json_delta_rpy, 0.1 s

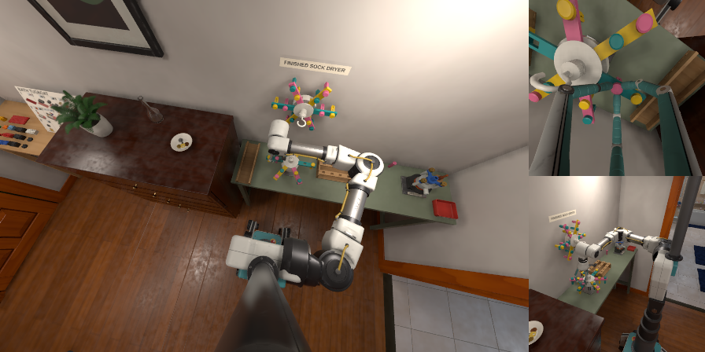R 536 34 934, 8 -2 -100, -1 100 -3, 17, tips 0 -15 199, 13 8 199, -12 7 199. Base. Camera 64 7 1852, 35 8 -93, 21 -98 0

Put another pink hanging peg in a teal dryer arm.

{"arm": {"grip": 0.01}}
